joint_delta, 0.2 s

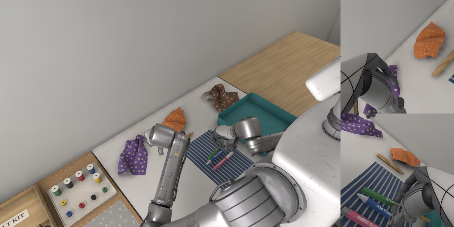R joints 16 31 -63 133 -7 -96 67, 431 -91 864, 0 0 -100, 100 7 0, 0, tips 18 40 123, 19 62 123, 7 48 69, -11 46 62. L joints 23 27 -37 118 14 -86 40, 586 141 902, 0 0 -100, -98 21 0, 17, tips 16 -28 123, 17 -73 123, 7 -47 80, -11 -43 71. Torso joints 791. Base. Camera -16 487 1783, 58 -41 -70, -62 -79 -5

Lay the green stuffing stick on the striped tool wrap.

R488476483481473489517500t500505498i501494497m500500500r500500500 L501504506497508503495500t500500500i500500501m500500500r500500500 B500500500
